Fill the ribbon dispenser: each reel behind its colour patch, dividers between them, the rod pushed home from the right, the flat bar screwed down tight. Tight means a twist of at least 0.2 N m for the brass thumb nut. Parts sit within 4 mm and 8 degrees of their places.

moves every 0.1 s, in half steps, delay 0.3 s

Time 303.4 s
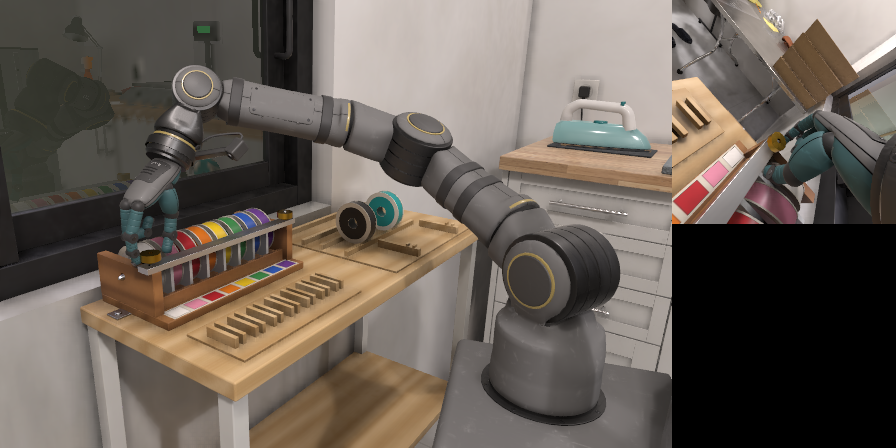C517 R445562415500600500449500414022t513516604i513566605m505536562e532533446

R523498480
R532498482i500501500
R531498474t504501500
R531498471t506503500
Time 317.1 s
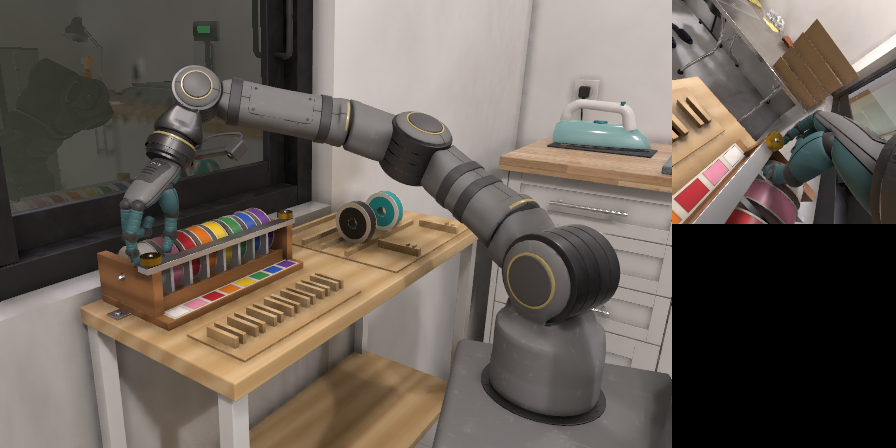C517 R445562415500600500449500414021t513517604i512564606m506536562e531533445

R534498483
R531498474t504502499
R531498471t506504499
R539498503t507507500
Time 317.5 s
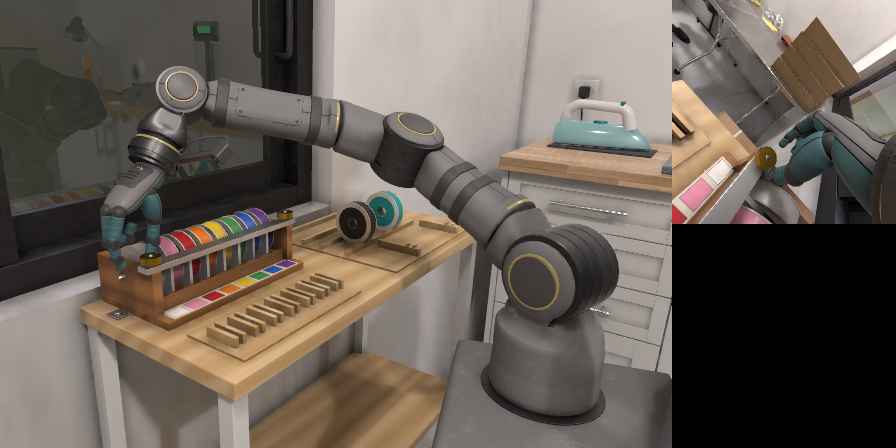C517 R443562409500600500449500414021t509515605i513561605m506536562e529532443

R549498542t507510500
R541500554t503506500
R527500540t499501500
Rt498498500
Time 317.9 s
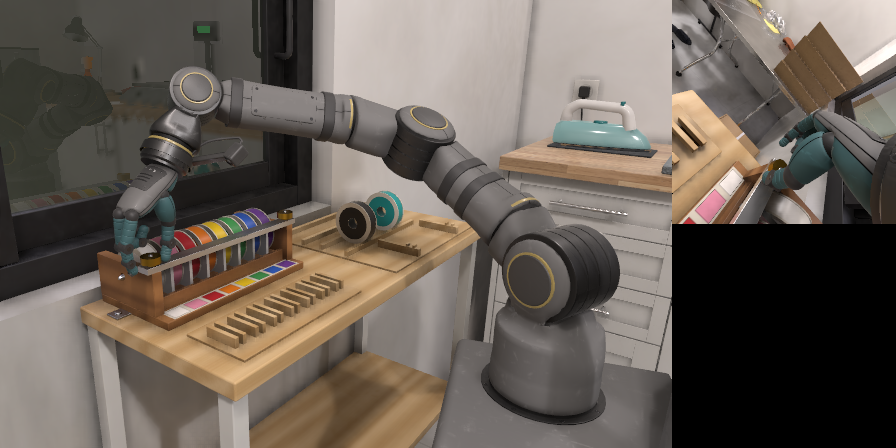C517 R448562406500600500449500414024t512513604i513562605m506536562e534530445

Rt498498500
hold
hold
R486498502
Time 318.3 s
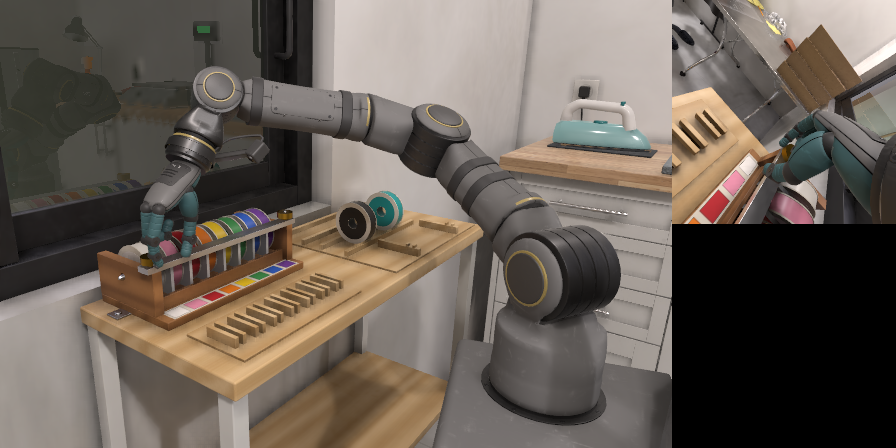C517 R453562412500600500449500414019t514518604i513562605m506536562e539530449

R473498502
R462498506
R460498514
R462498528
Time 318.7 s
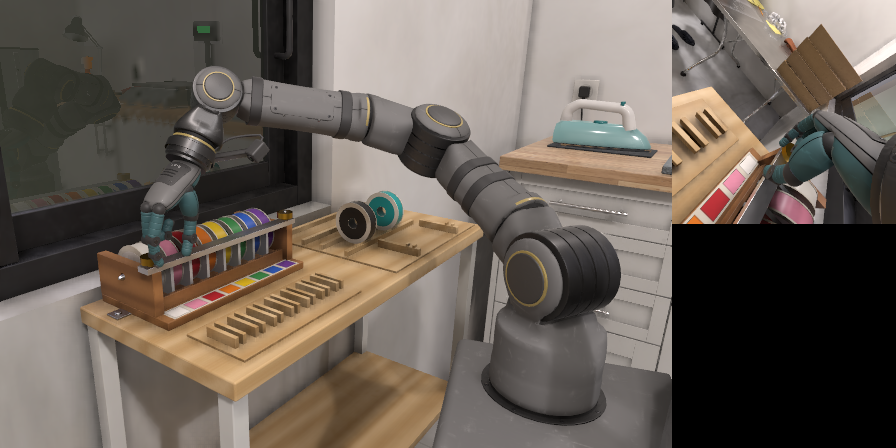C517 R452562412500600500449500414020t513517604i513562605m506536562e539530449

R464500535
R460502499i498495499
R455500457i499494499
R474500446i500496499
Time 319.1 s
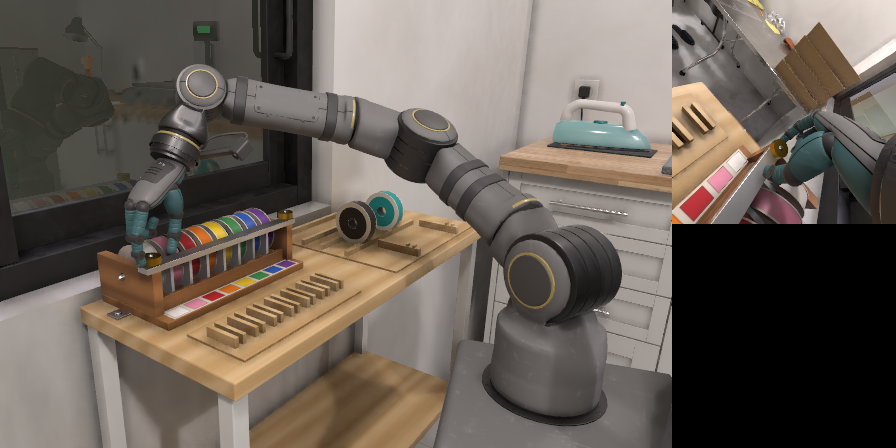C517 R447562414500600500450500414023t513517604i513568606m506536563e534532446

R502500463i501499500
R525498479
R534498483
R531498474t504501500
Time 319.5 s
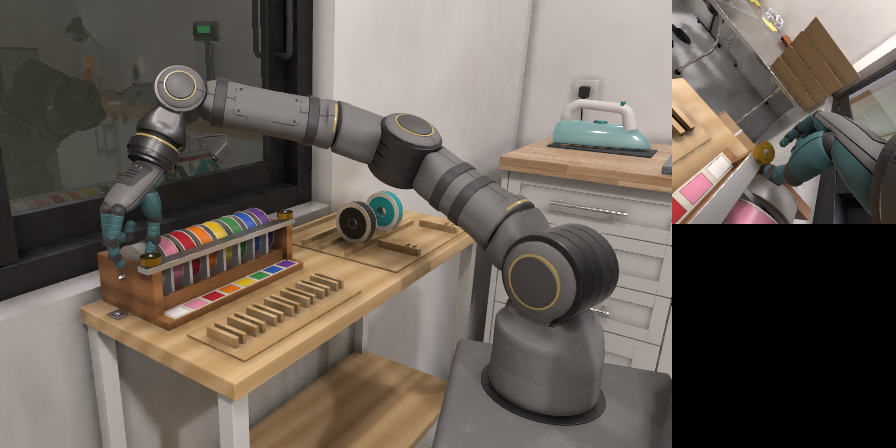C517 R441562409500600500449500414020t513516604i512562605m506536562e528533442

R533498472t508501500
R542496503t511505500e536498526
R547498540t510509500
R527498553t503505500
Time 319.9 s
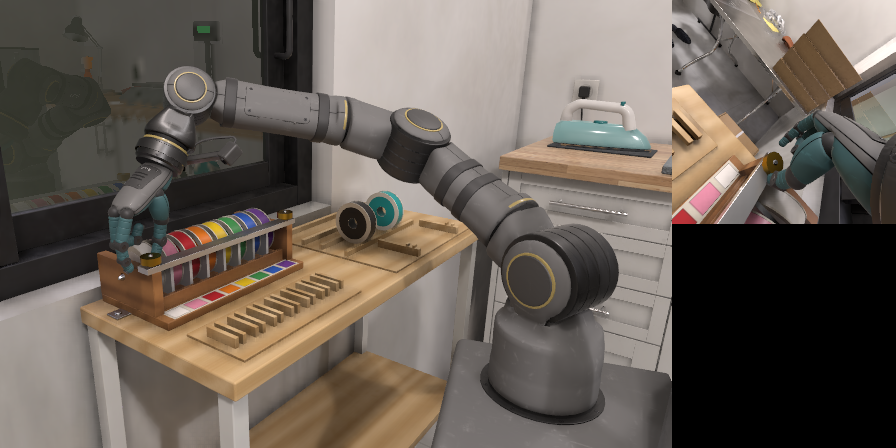C517 R445562407500600500449500414026t506511604i513562605m506536562e531531444

R500498538t499501500
R475500521t497499500
R468500518i499500500
R468502531
